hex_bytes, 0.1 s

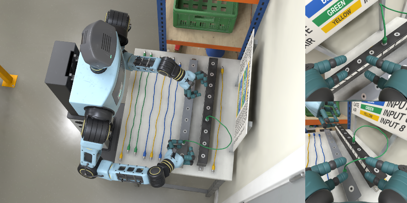R 79 1705 391, 60 41 68, 78 -13 -61, 35, tips 19 -26 110, 19 26 110, -19 26 110, -19 -25 110. L 161 1692 648, 77 56 -30, -57 39 -73, 35, tips 19 26 110, 19 -26 110, -19 -26 110, -19 26 110. Base. Camera 1849, -4 94 33, 100 4 0

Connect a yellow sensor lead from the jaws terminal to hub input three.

8238477F981478E7D1A598007E381B8008108128008108128007F48127AD7837F783373B885A608008198198007E181F8007E081F80082081F800800800
